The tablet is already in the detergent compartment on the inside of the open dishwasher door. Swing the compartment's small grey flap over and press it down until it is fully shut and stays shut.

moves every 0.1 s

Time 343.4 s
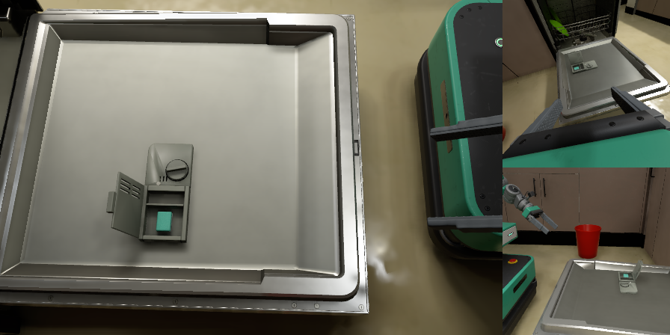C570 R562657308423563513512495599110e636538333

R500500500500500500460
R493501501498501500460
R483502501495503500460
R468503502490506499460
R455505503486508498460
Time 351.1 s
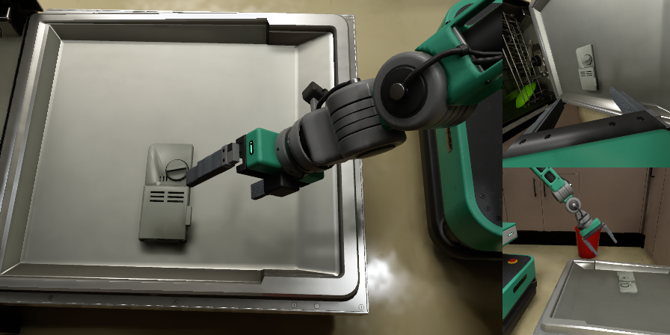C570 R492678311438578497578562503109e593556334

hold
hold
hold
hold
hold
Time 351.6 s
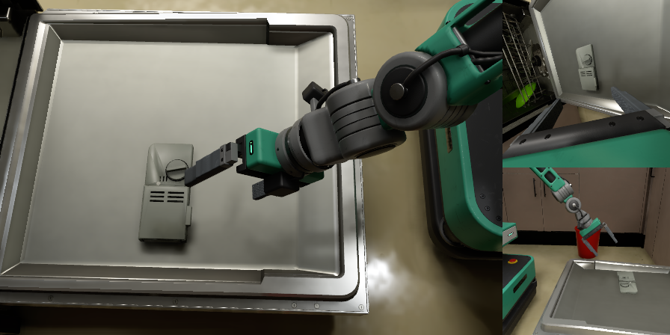C570 R492679311438578497578562503110e593556334

hold
hold
hold
hold
hold
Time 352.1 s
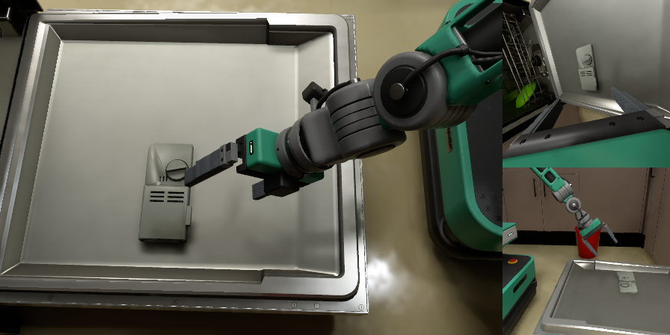C570 R492679311438578497578562503110e593556334

done
